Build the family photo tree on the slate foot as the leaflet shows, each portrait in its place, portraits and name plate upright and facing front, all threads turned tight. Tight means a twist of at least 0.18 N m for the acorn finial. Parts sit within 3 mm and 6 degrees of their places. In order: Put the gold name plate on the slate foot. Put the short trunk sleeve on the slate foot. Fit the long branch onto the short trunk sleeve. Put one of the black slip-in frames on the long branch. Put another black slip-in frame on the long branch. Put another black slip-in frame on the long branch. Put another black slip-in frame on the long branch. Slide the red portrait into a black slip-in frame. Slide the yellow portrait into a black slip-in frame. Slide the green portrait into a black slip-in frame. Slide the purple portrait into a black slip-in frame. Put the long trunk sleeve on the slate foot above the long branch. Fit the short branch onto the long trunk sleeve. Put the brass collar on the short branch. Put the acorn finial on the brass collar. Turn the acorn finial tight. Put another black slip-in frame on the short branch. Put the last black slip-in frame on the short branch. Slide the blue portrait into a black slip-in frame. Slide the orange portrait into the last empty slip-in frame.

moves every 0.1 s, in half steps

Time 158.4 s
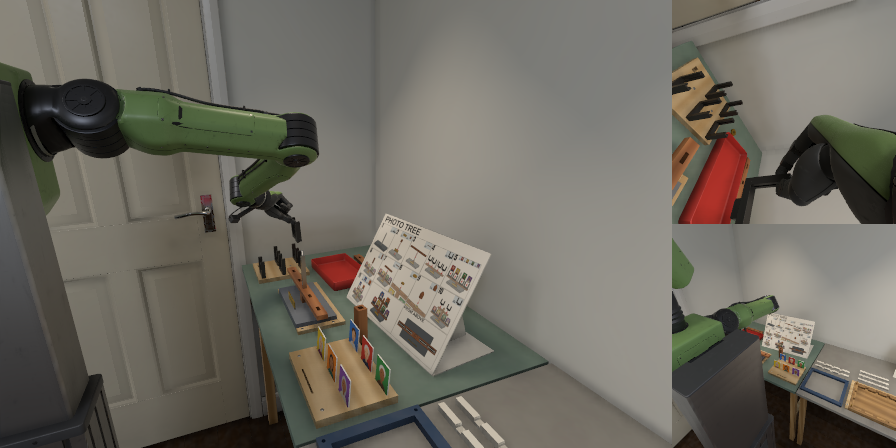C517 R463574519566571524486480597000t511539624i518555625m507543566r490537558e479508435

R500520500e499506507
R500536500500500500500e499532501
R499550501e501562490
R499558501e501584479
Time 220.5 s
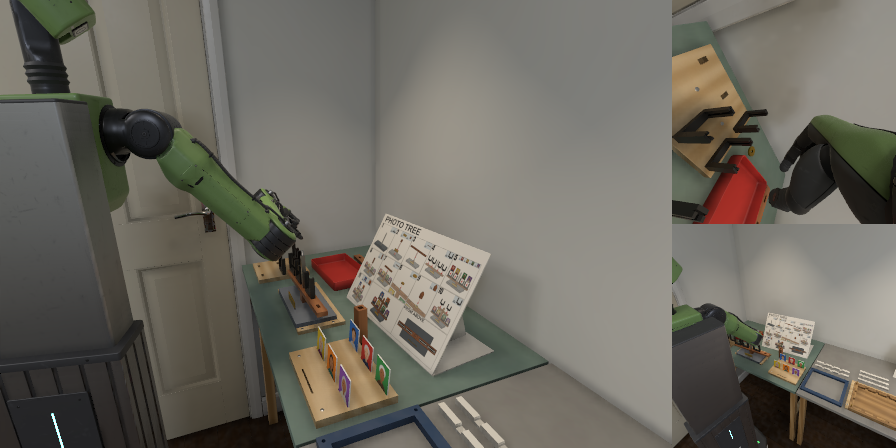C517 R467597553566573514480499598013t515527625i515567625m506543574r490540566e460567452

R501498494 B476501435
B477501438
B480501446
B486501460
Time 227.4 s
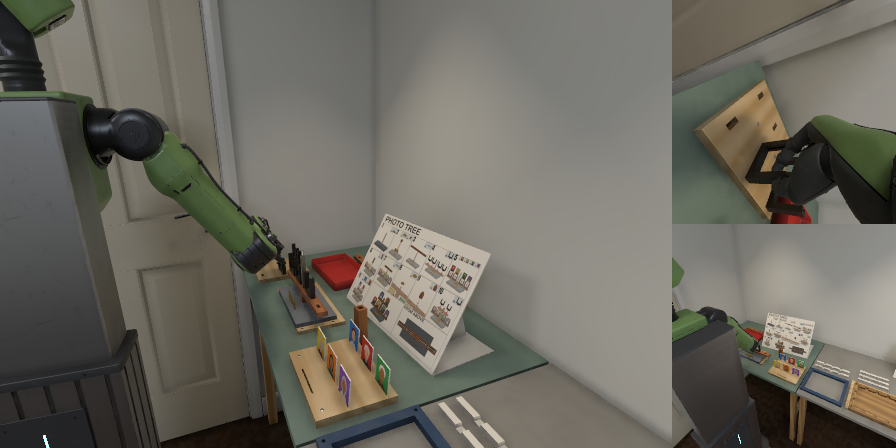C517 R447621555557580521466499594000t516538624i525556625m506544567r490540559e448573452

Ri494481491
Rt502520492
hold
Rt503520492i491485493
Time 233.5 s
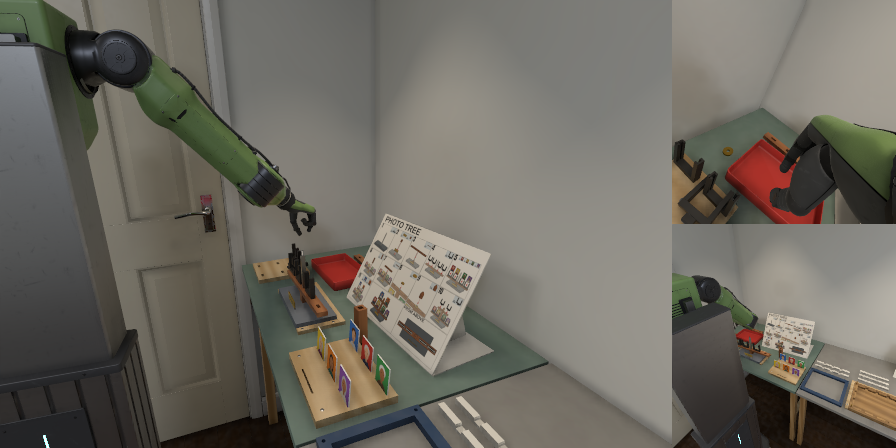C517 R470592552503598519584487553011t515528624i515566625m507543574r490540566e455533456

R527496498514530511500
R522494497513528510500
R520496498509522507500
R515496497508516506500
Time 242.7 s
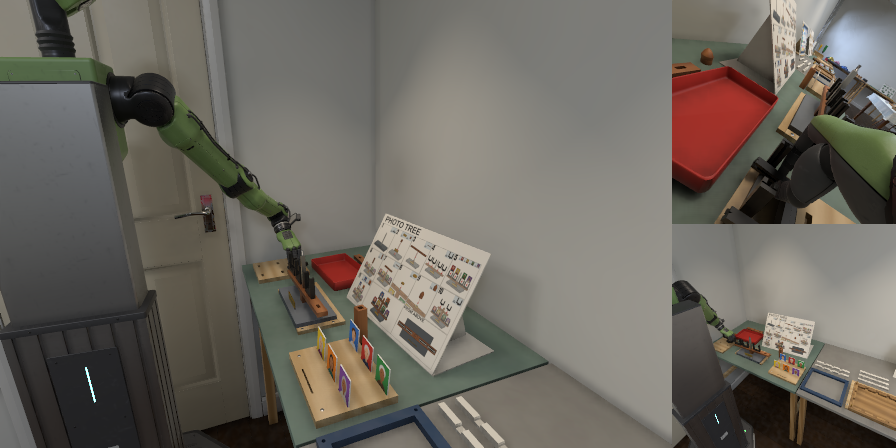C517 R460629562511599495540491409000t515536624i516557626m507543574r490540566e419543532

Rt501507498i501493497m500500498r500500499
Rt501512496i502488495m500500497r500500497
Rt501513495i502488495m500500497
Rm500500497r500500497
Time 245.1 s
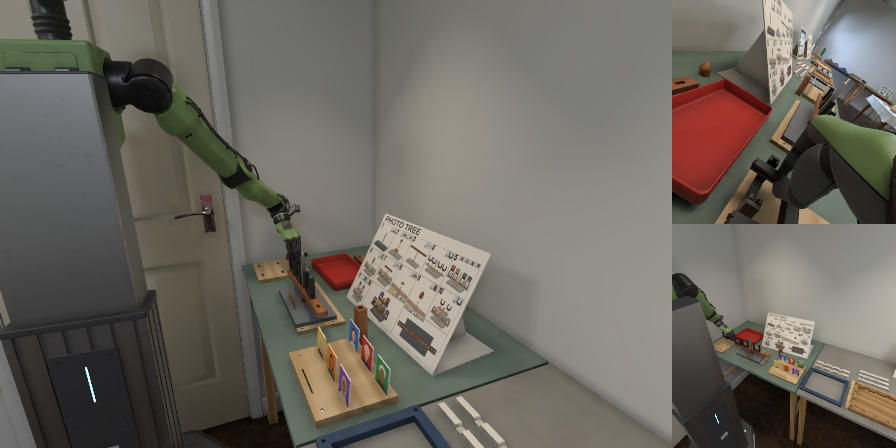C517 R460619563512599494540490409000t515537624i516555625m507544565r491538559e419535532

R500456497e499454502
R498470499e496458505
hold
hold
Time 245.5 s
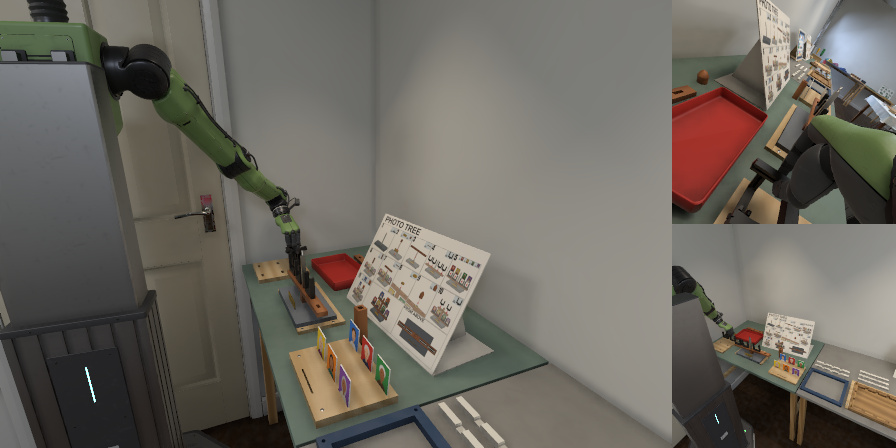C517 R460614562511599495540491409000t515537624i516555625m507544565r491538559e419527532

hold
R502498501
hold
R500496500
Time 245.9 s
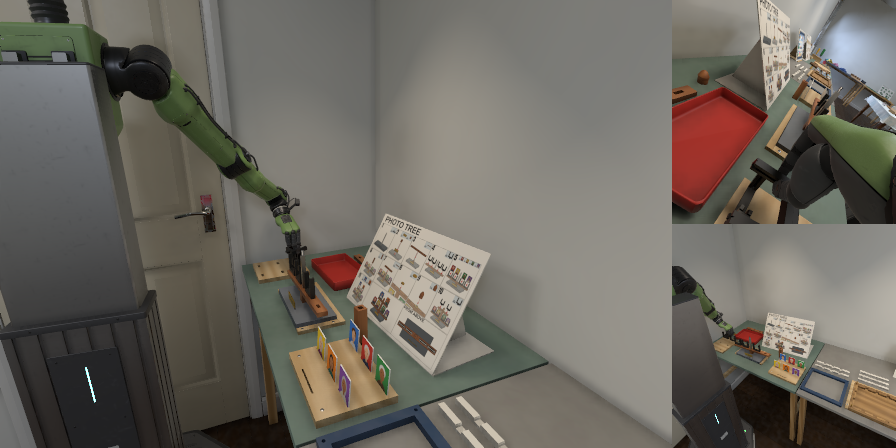C517 R460614562511599495541491409000t515537624i516555625m507544565r491538559e419528532

R500484503498500496500
R506470499494498495500
R517462485487492500500
R529464470481486505500
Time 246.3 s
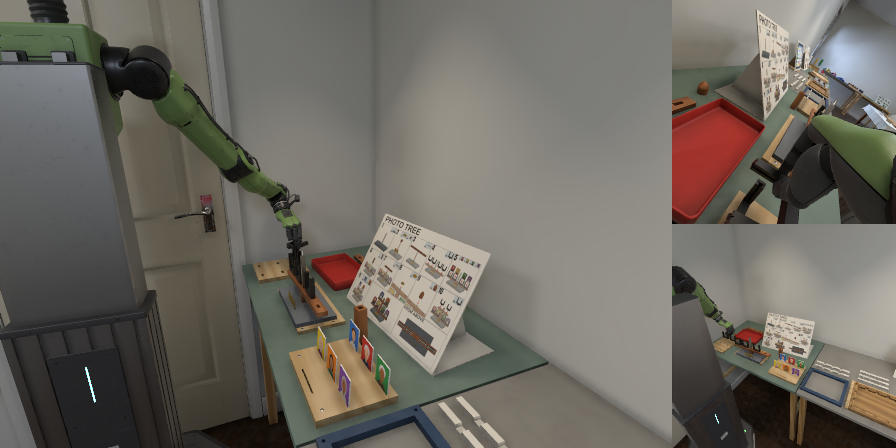C517 R462608560513599489544484412000t515537624i516555625m507544565r491538559e422530528

R538472459476482511500
R543480452473480514500
R543484452473480517500
R543484452472480519500
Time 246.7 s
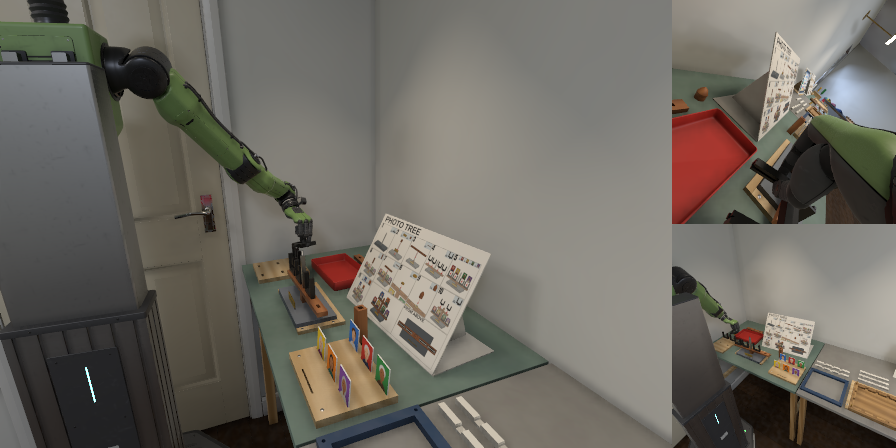C517 R471603550505596471559474423000t515537624i516555625m507544565r491538559e428530523

R541482451472480519500
R541482451474482520500
R541480451473484522500
R540480450473484522500
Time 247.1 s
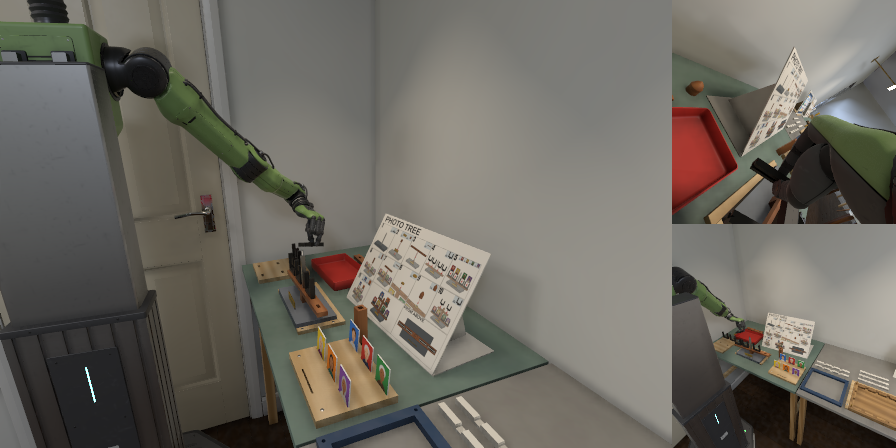C517 R480599539496588452572470438000t515537624i516555625m507544565r491538559e434529520

R539478452473484522500
R539476452474484523500
R540472453474486523500
R537470453473488524500
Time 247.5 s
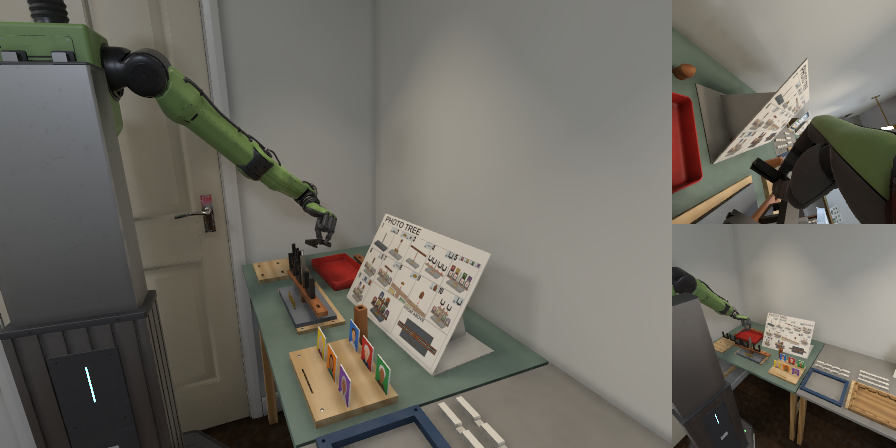C517 R488593528488575435583472452000t515537624i516555625m507544565r491538559e439527516

R536468455473488524500
R535468453473488524500
R535466453473490524500
R535462453474492526500
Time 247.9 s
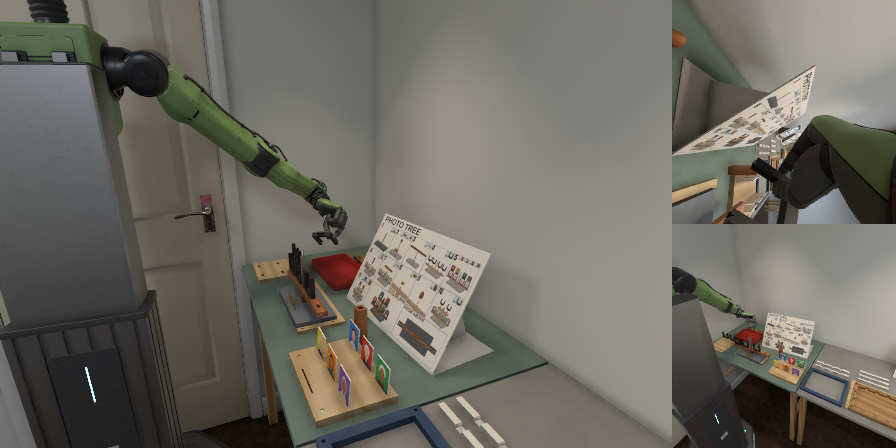C517 R495586518481558421591480464000t515537624i516555625m507544565r491538559e444524513

R535460456473492527500
R534460458473492527500
R532458457473492527500
R532456457475494528500
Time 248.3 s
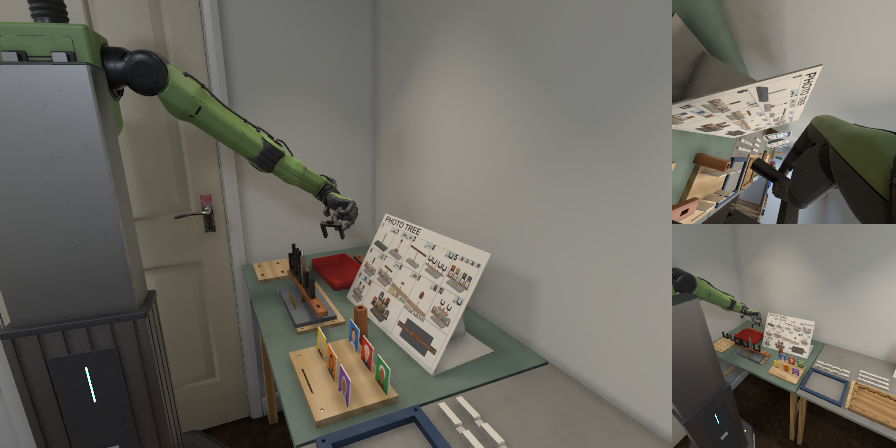C517 R502576508476537410596493472000t515537624i516555625m507544565r491538559e449521511

R531454458475496528500
R531452461476496527500
R529450464475496528500
R529450464476498530500
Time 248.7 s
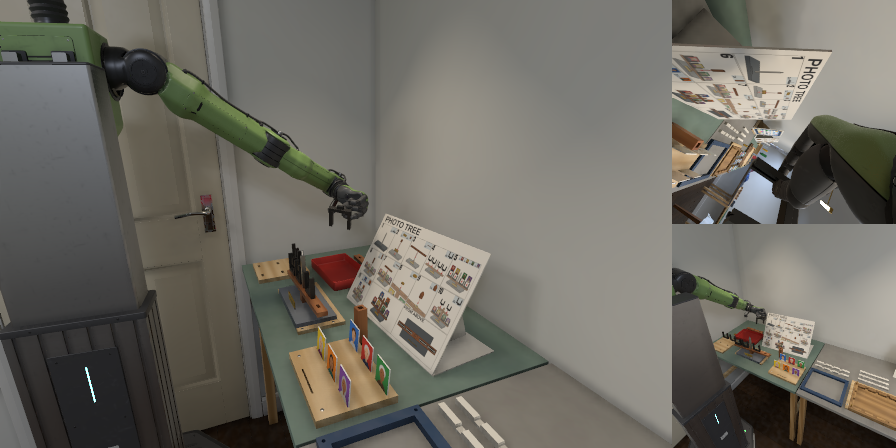C517 R509565500473514405596509474000t515537624i516555625m507544565r491538559e453517508

R526450464476498530500
R526448467476498530500
R524448470476500530500
R524448470478500531500
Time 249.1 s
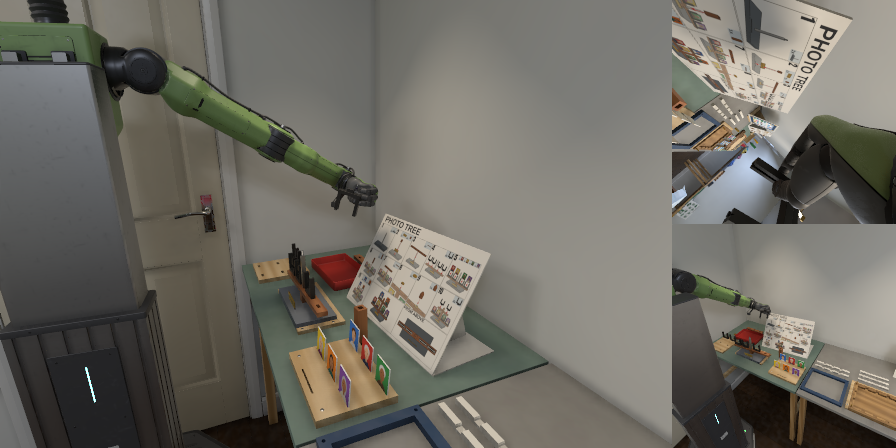C517 R514553493473492404592526472000t515537624i516555625m507544565r491538559e456513506

R521450473478500531500
R523448475478500531500
R521448476478500531500
R522450479479502532500
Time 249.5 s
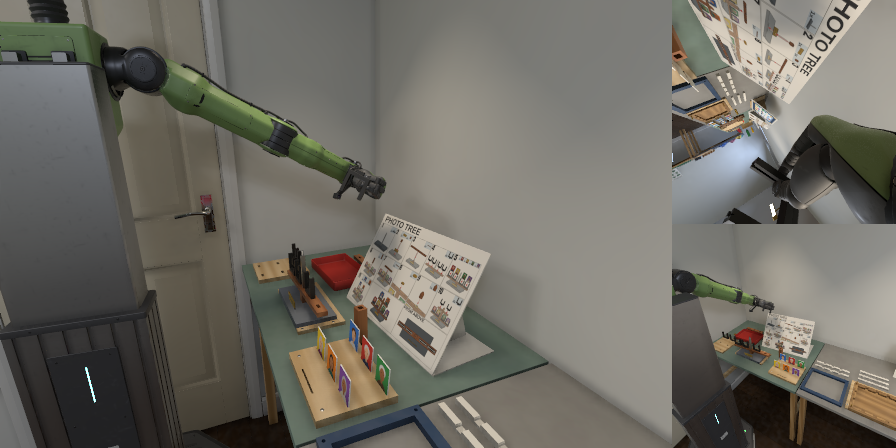C517 R519543488476473407586539467000t515537624i516555625m507544565r491538559e459510504

R519452482479502532500
R518454484479500532500
R518454487479500532500
R518456487479502532500
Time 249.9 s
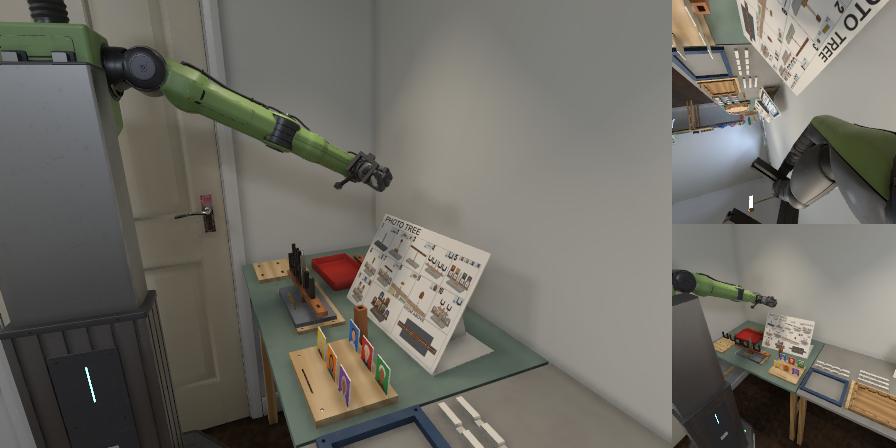C517 R524531485485452413572554458000t515537624i516555625m507544565r491538559e462507503

R517458488479502532500
R517460491479502532500
R515464494479502532500
R517466495479502532500
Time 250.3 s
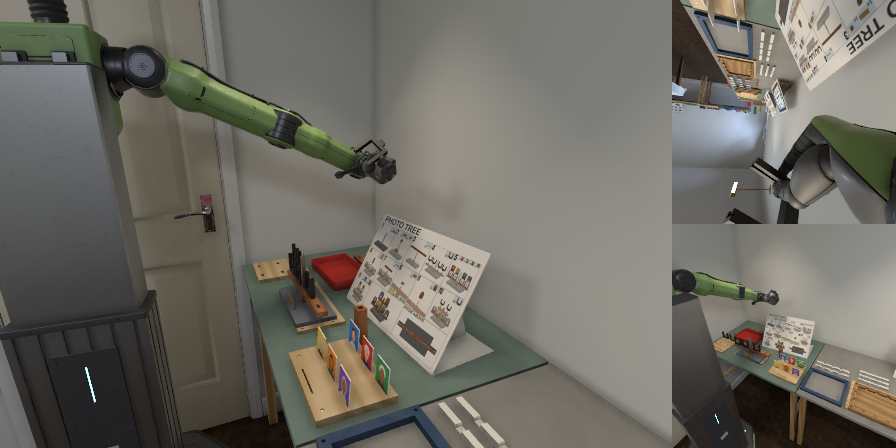C517 R528522483498437422557563448000t515537624i516555625m507544565r491538559e464504501

R515468497481502533500
R517472498479502532500
R516476500481500531500
R516480500481500531500
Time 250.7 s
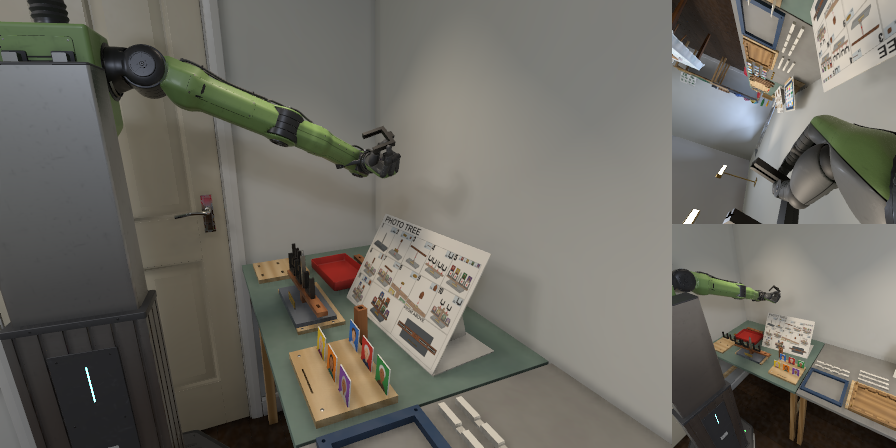C517 R533516483513428432541566438000t515537624i516555625m507544565r491538559e465502499

R514484501479500532500
R513488503479500532500
R512492504479500532500
R512498504479500532500
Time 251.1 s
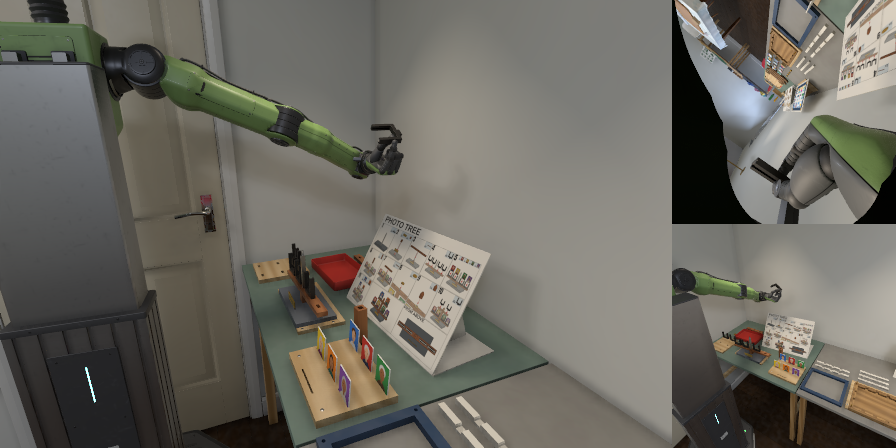C517 R536514484531424443525564428000t515537624i516555625m507544565r491538559e466502497

R512506504479498532500
R511510506479498532500
R508516506479498532500
R506522505479496532500
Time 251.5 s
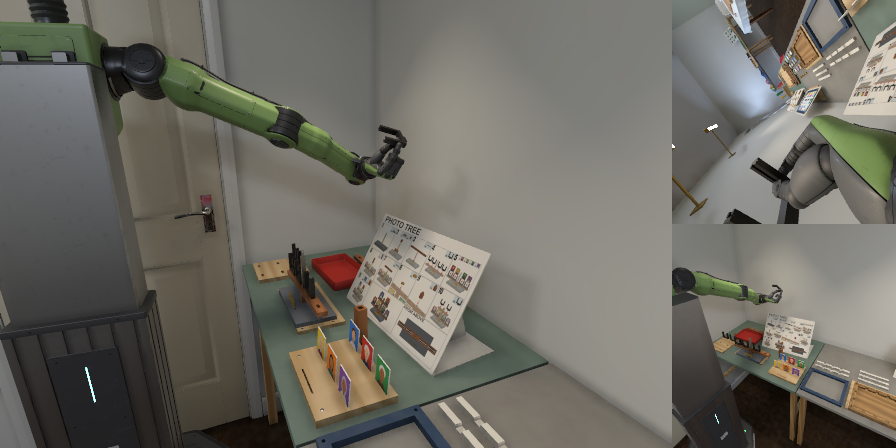C517 R539517486550426456512557419000t515537624i516555625m507544565r491538559e466503494

R505528504481496531500
R503534502481494531500
R500540503481494533500
R497546500481494533500
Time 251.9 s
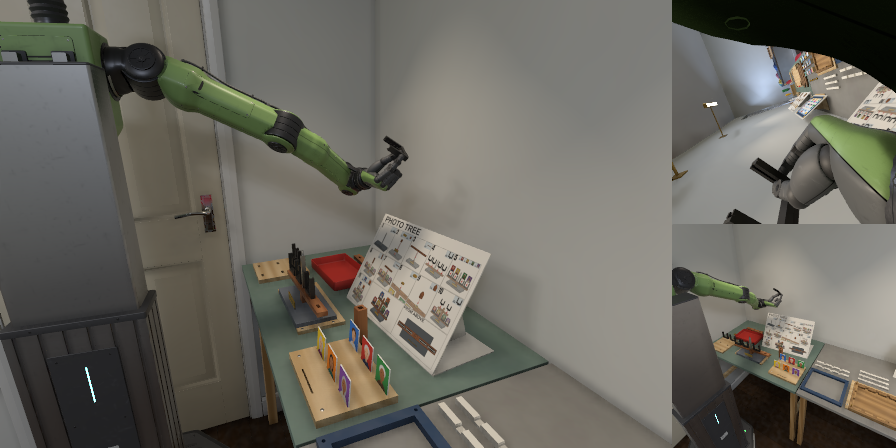C517 R541525487569435468503546411000t515537624i516555625m507544565r491538559e465506489

R494550501482492532500
R491554498482492532500
R489554494482492532500
R488554493479492532500
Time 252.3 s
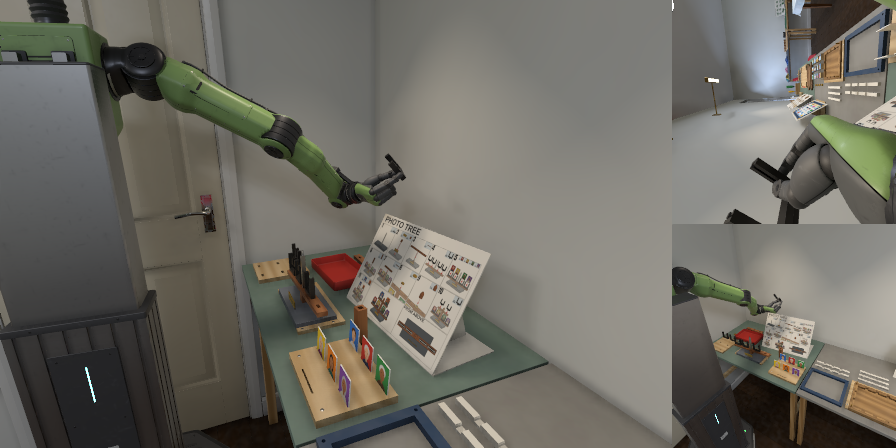C517 R540537487584449481499533406000t515537624i516555625m507544565r491538559e464509484

R485554490479492532500
R483554489481494531500
R480554487481494531500
R478554485479494532500
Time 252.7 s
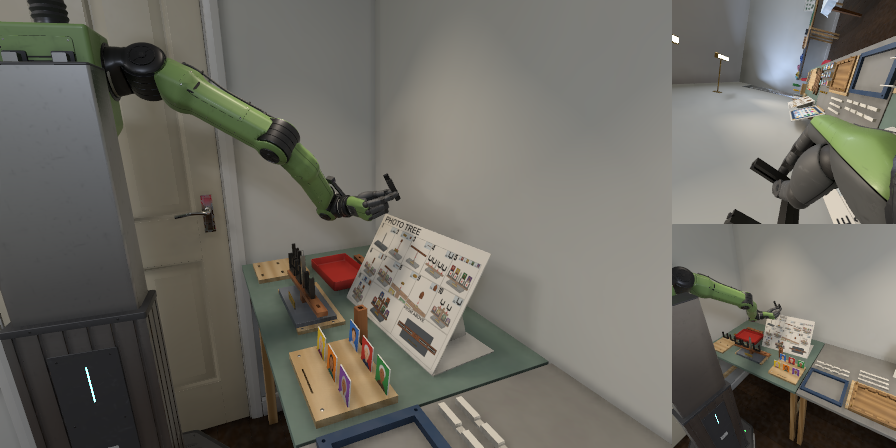C517 R537548486594466491498520402000t515537624i516555625m507544565r491538559e463511477

R477554484479494532500
R475552483481494531500
R474550482482494529500
R474544482483494528500
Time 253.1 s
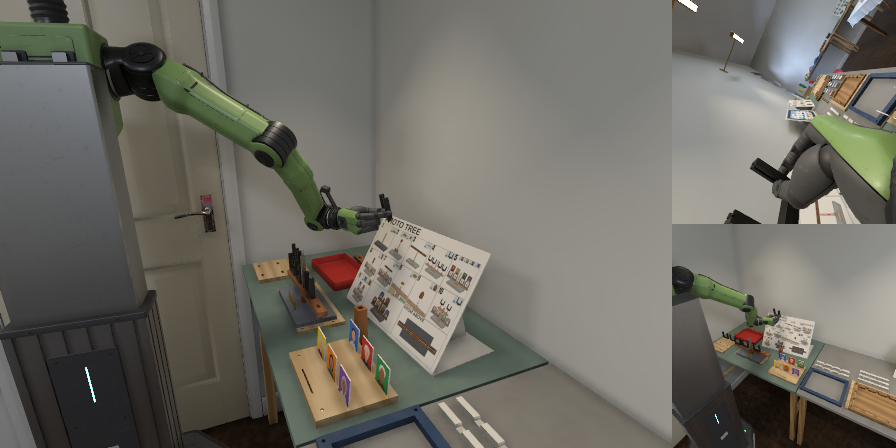C517 R532560482599488498499505400000t515537624i516555625m507544565r491538559e462513471

R477534484485496522500
R484526488489496517500
R492514494
R497504498
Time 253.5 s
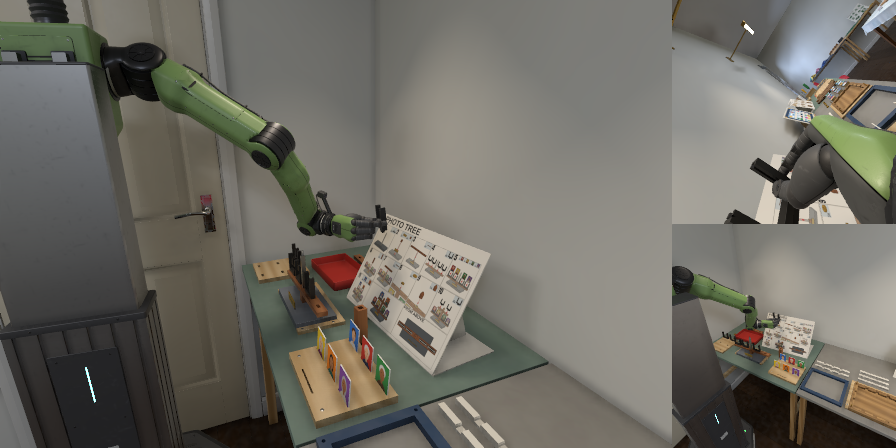C517 R528566479600500502502497400000t515537624i516555625m507544565r491538559e461513467

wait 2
B500500499
B500500493
B500500482
B500500468
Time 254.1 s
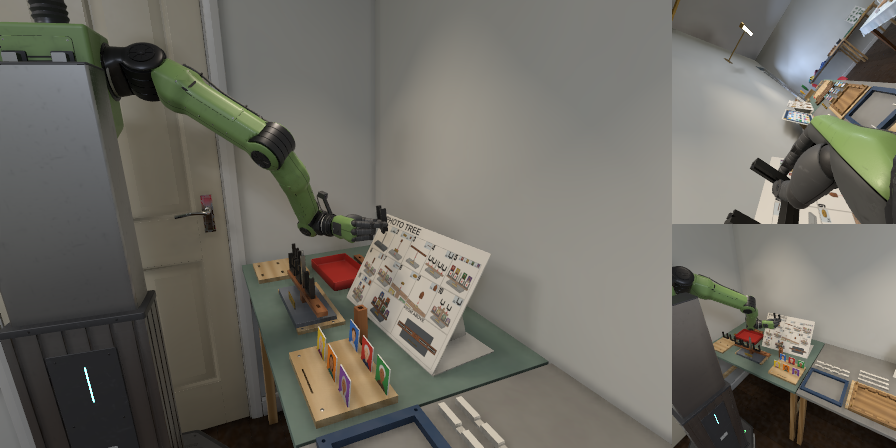C517 R529566476600500500500497400000t515537624i516555625m507544565r491538559e461513465

R501500496 B500500456
B500500446
B500500438
B500500431
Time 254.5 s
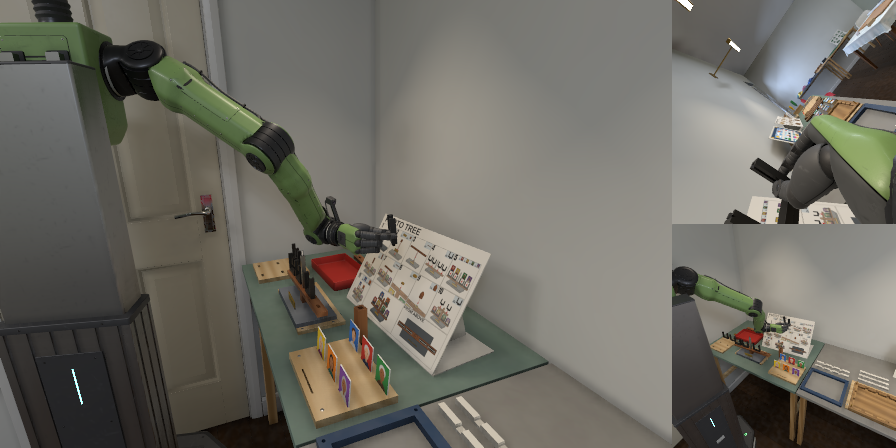C517 R531567448599500484484497401000t515537624i516555625m507544565r491538559e462513448

R499500497 B500500426
B500500422
B500500421
B500500423
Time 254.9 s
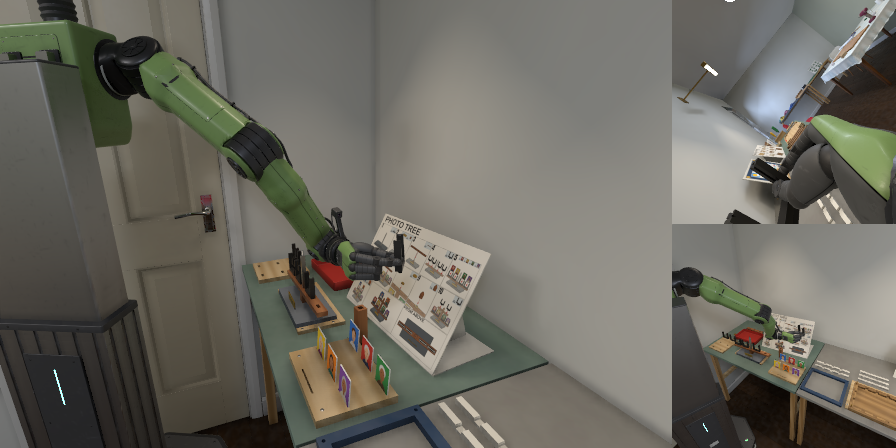C517 R526567408593500463463497407000t515537624i516555625m507544565r491538559e459513423

B500500426
B500500432
B500500439
R500498502 B500500448
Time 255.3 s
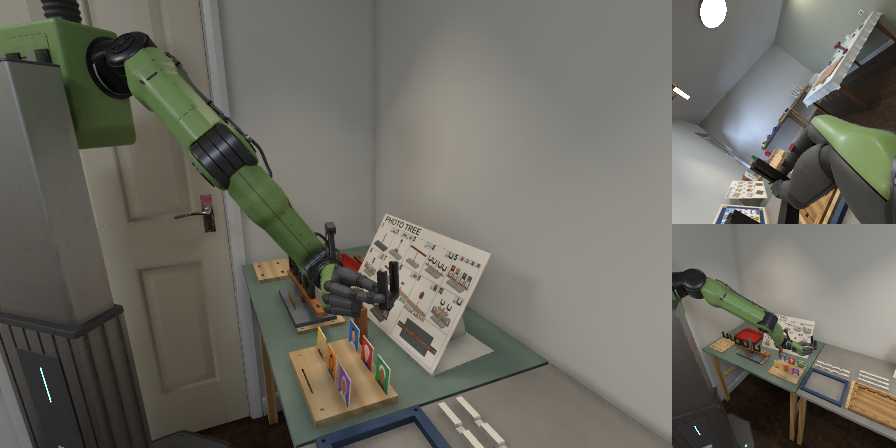C517 R513567374583500445445497417000t515537624i516555625m507544565r491538559e451513402

B500500459
R502500504 B500500471
B500500483
R502498506 B498500494
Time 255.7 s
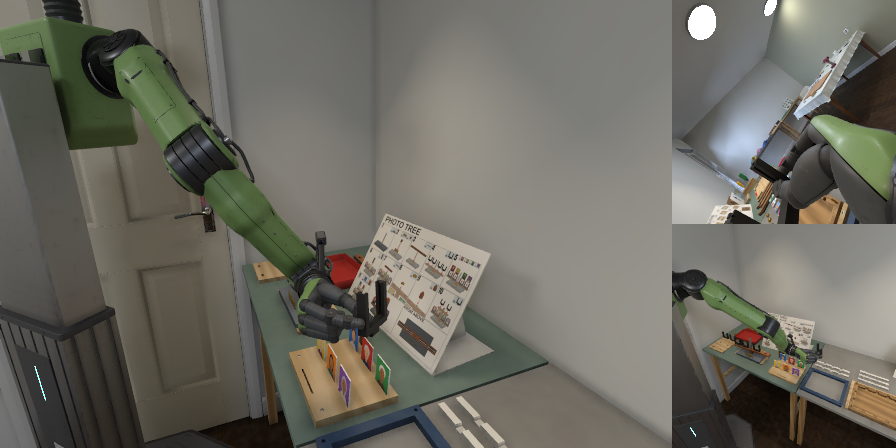C517 R505567359578500437437498422000t515537624i516555625m507544565r491538559e446513393

B491500500
B479500501
B466500501
B455500501
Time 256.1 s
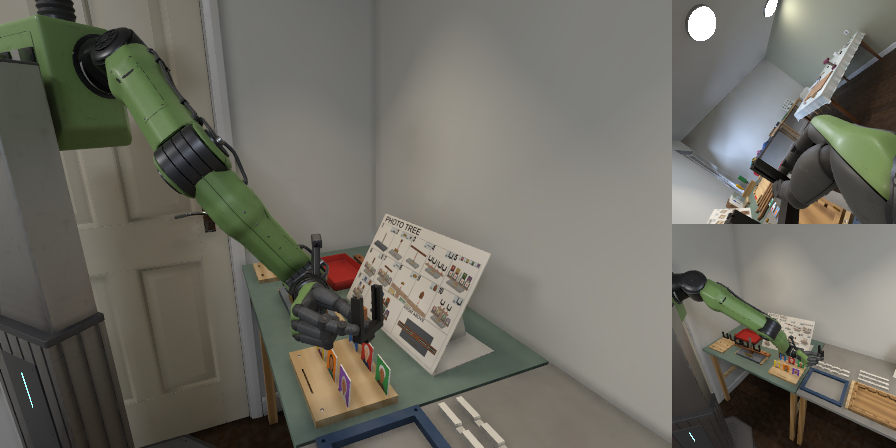C517 R503566353577500437437497423000t515537624i516555625m507544565r491538559e443513386

B447500500
B440500500
B436500500
B434500501
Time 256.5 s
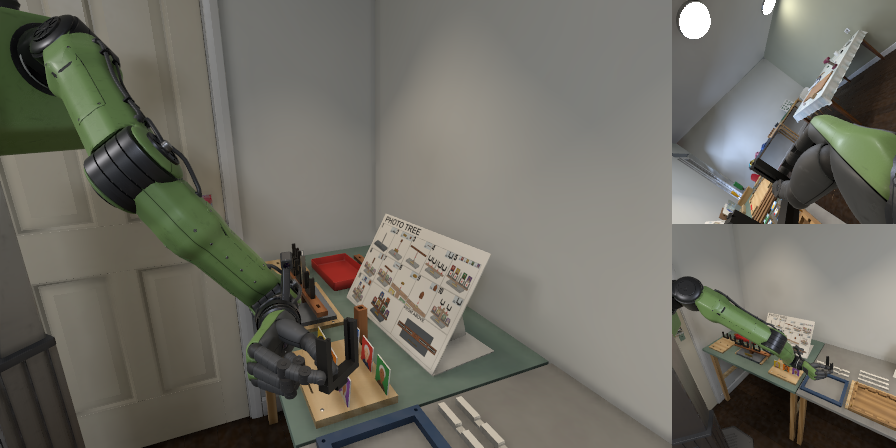C517 R492566330578500437437497422000t515537624i516555625m507544565r491538559e432513364

B436500501
B439500501
R500500502 B445500500
B454500500
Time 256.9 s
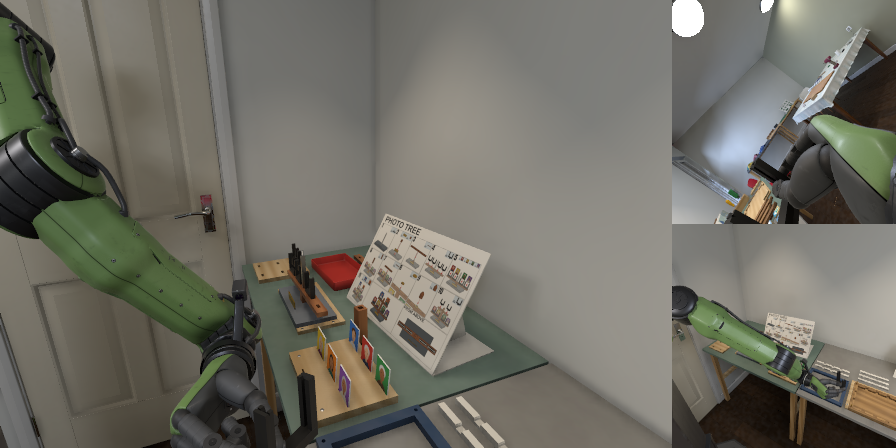C517 R480566306578500437437498422000t515537624i516555625m507544565r491538559e421513340

B465500500
B476500500
B489500500
B497500504
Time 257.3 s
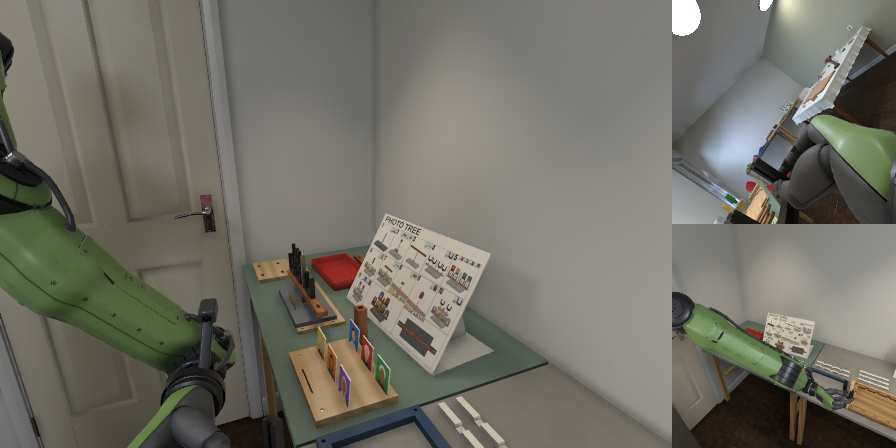C517 R476566296578500437437498422000t515537624i516555625m507544565r491538559e416513330

B501500512
B501500523
R500500502 B500500533
B500500542
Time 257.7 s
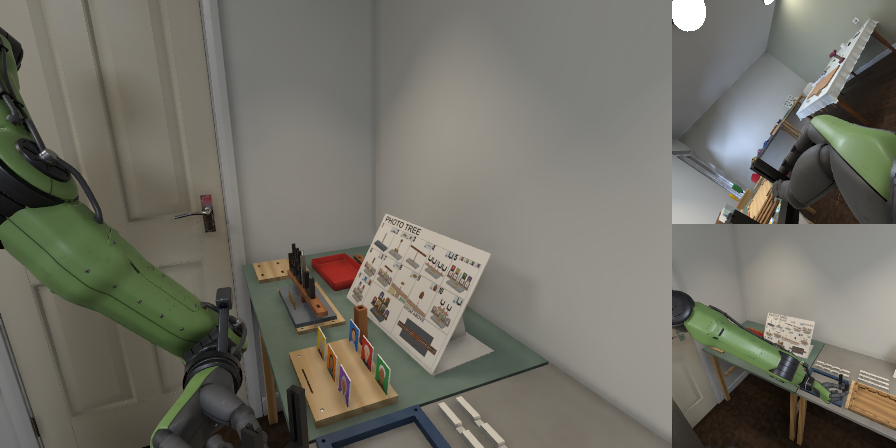C517 R480566304581500441441497420000t515537624i516555625m507544565r491538559e420513336

R500498502 B500500550
B500500558
B500500566
B500500572
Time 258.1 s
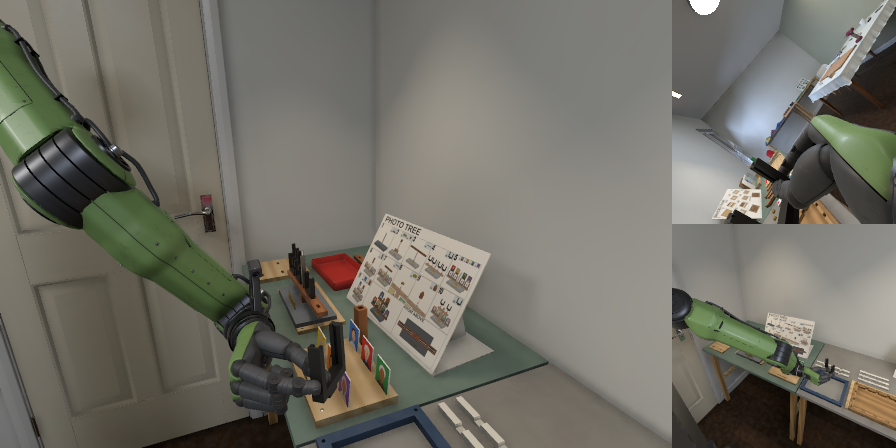C517 R493566334590500456456497410000t515537624i516555625m507544565r491538559e427513353

B500500575
B500500578
B500500581
R499500502 B500500583
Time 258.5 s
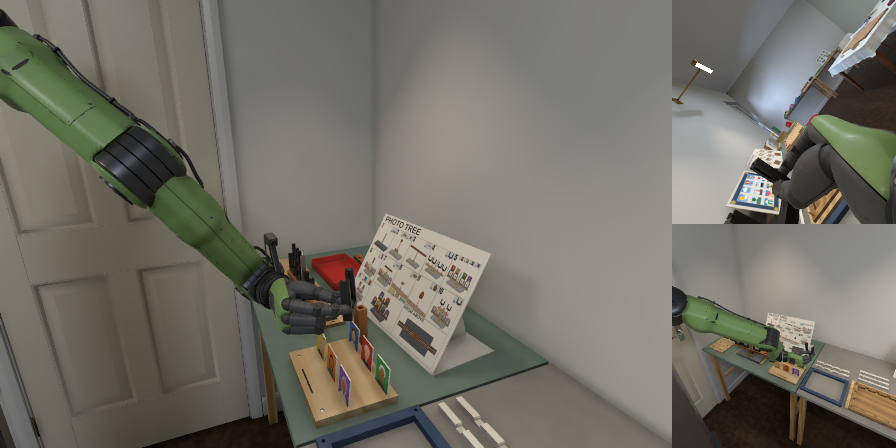C517 R501566374598500478478498402000t515537624i516555625m507544565r491538559e432513378

B500500582
B500500580
B500500576
B500500572
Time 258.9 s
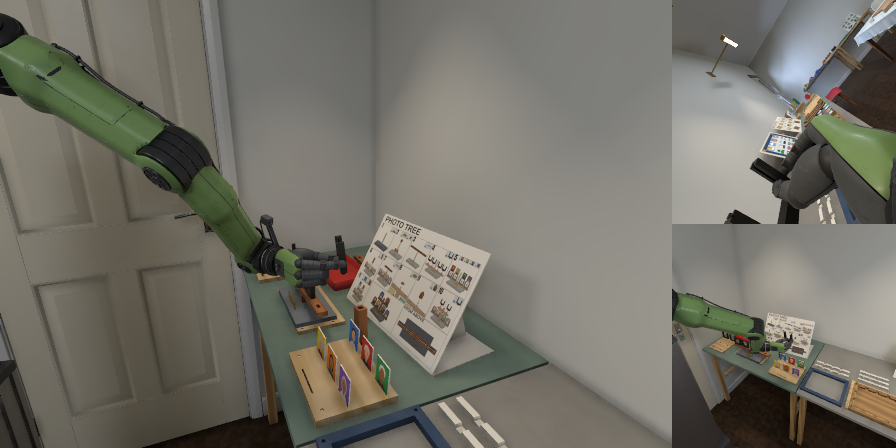C517 R499566417600500502502498400000t515537624i516555625m507544565r491538559e431513404

B500500567
B500500560
B500500552
R500500497 B500500544
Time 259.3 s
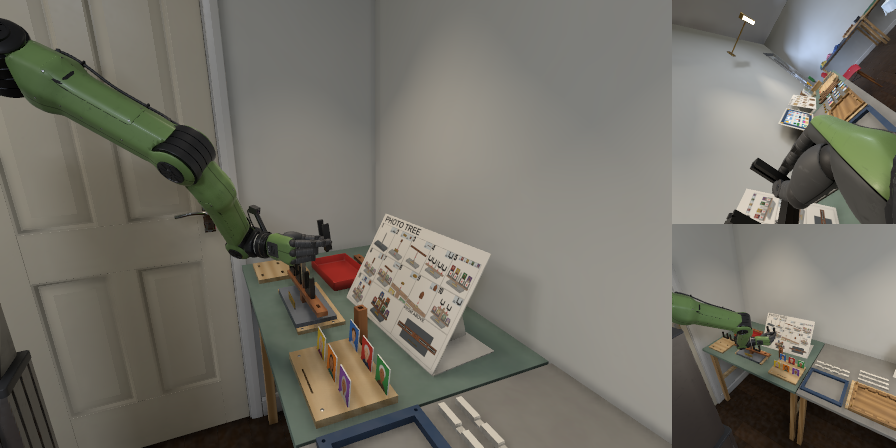C517 R492566445598500518518497402000t515537624i516555625m507544565r491538559e427513423

B500500535
B500500525
R500500497 B500500515
R502500496
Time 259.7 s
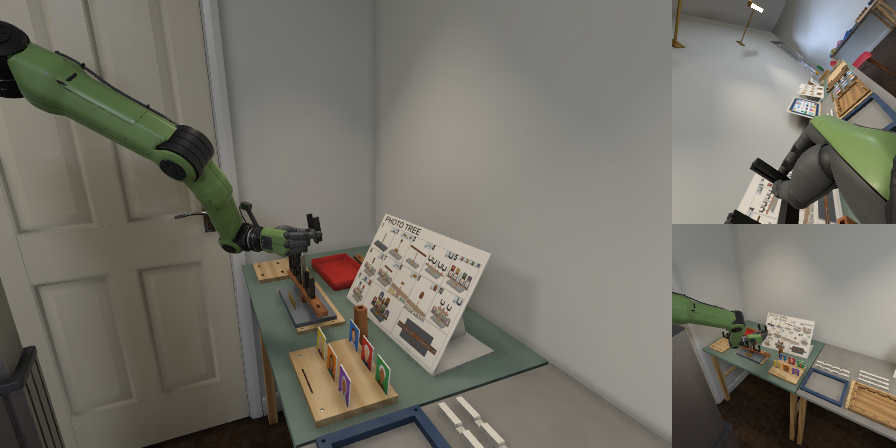C517 R485566461596500527527497404000t515537624i516555625m507544565r491538559e423513431

hold
hold
hold
hold
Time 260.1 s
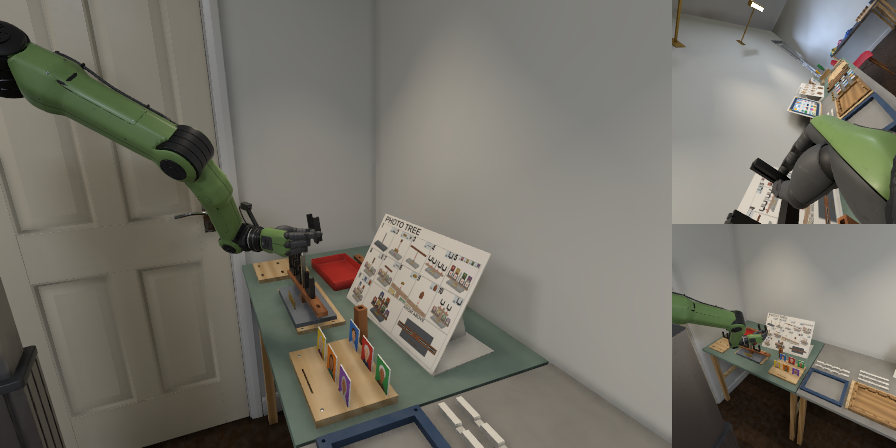C517 R485566461596500528528497404000t515537624i516555625m507544565r491538559e423513431

hold
R500504500
R500514500e500514500
R499526498e500528500
R500538500e500540500
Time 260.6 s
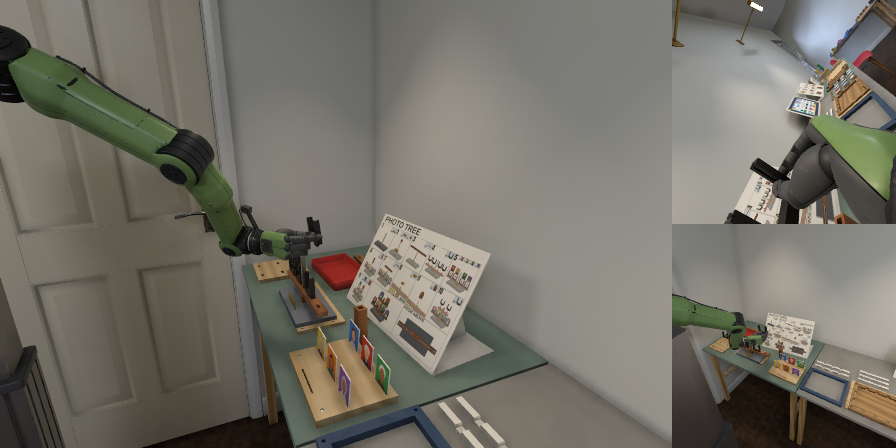C517 R485569461596500528528497404000t515537624i516555625m507544565r491538559e424516431

R500548500e498546501
R498558501e496552501
R498556501e496552501
R500552500e498548501
